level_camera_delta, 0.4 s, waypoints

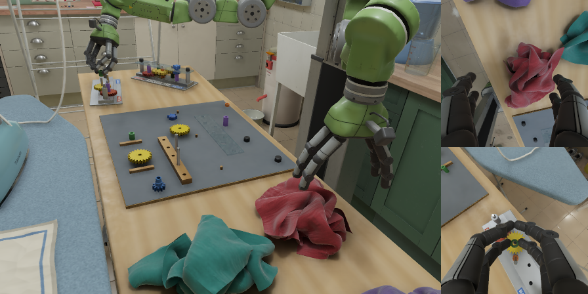R -402 351 1125, -15 81 -56, -96 0 27, 0, tips 18 -6 146, 18 7 146, -18 13 147, -18 -13 147. L 231 332 493, 0 100 0, -100 0 -9, 126, tips 18 74 147, 18 -74 147, -18 -74 147, -18 74 147. Base. Camera 454, 2 49 87, 100 -4 0

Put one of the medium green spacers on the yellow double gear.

R500503499t500501499i500498499m500493498r500507498 L500500500 B500500500
